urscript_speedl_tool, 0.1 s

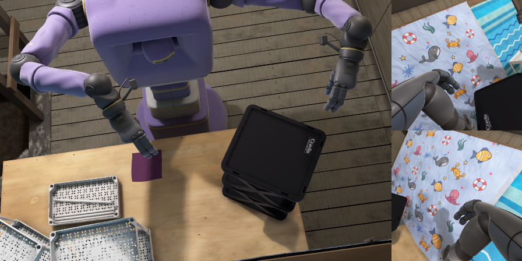R -207 1024 364, 33 90 -27, 40 -40 -83, 59, tips 17 3 106, 26 78 106, 7 78 106. L 311 1053 498, -23 88 -41, 11 44 89, 59, tips 17 -3 106, 26 -78 106, 7 -78 106. Camera 1628, -7 93 36, 100 7 0

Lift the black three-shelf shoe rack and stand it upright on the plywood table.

speedl(in_tool([0.025, 0.004, 0.125, -0.40, 0.24, -0.43]), a=5) # right
rq_move(96) # right
set_thumb([0.000, 0.000, 0.000]) # right
set_index([0.000, -0.033, 0.004]) # right
set_middle([0.000, -0.033, 0.004]) # right
speedl(in_tool([-0.093, -0.009, 0.061, 0.44, 0.19, 0.29]), a=5) # left
rq_move(96) # left
set_thumb([0.000, 0.000, 0.000]) # left
set_index([0.000, 0.025, -0.004]) # left
set_middle([0.000, 0.025, -0.004]) # left
